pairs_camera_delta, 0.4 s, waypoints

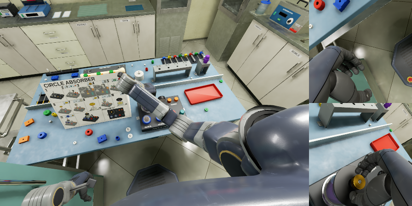R -44 -39 719, 0 55 84, 74 -56 37, 37, tips 15 21 125, 24 72 126, 6 72 125, -10 40 66, -21 39 59. L -279 382 519, 15 86 49, 28 44 -85, 40, tips 15 -19 124, 21 -74 125, 4 -74 126, -12 -75 122, -27 -77 109. Base. Head -18 56. Camera 738, 0 -55 -83

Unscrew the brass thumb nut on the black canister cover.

R: rotation rx=-0.4 ry=+8.3 rz=+12.5 grip=-9 thumb thumb_x=+0 thumb_y=+6 thumb_z=+0 index index_x=+0 index_y=-6 index_z=+0 middle middle_x=+0 middle_y=-5 middle_z=+0 ring ring_x=+0 ring_y=+1 ring_z=+0 little little_x=+0 little_y=+0 little_z=+0 | L: position x=+1 y=+0 z=+0 rotation rx=+0.8 ry=+0.1 rz=+0.0 grip=+1 thumb thumb_x=+0 thumb_y=+1 thumb_z=+0 index index_x=+0 index_y=+1 index_z=+0 middle middle_x=+0 middle_y=+0 middle_z=+0 ring ring_x=+0 ring_y=+0 ring_z=+0 little little_x=+0 little_y=+0 little_z=+0 | base forward=+0 left=+0 turn_left=+0.0
